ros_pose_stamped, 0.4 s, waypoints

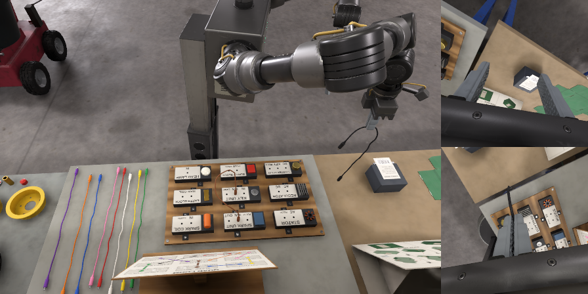R 496 -283 439, 13 -2 -99, 6 -100 2, 2. L 464 75 280, 20 -28 -94, 82 58 0, 70. Base. Camera 162 -914 1032, -12 60 -79, 98 21 0
right_pose: {position: {x: 0.4963, y: -0.2828, z: 0.4393}, orientation: {x: 0.997, y: 0.029, z: 0.067, w: 0.010}}
right_gripper: {position: 0.0024}
left_pose: {position: {x: 0.4641, y: 0.0750, z: 0.2803}, orientation: {x: 0.452, y: 0.875, z: -0.079, w: 0.153}}
left_gripper: {position: 0.0696}
base: {forward: 0.0000, left: 0.0000, turn_left: 0.000}

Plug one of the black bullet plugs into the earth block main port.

right_pose: {position: {x: 0.4744, y: -0.1707, z: 0.4423}, orientation: {x: 0.983, y: 0.184, z: 0.011, w: 0.005}}
right_gripper: {position: 0.0000}
left_pose: {position: {x: 0.4642, y: 0.0750, z: 0.2802}, orientation: {x: 0.452, y: 0.875, z: -0.080, w: 0.153}}
left_gripper: {position: 0.0692}
base: {forward: 0.0001, left: 0.0000, turn_left: 0.000}
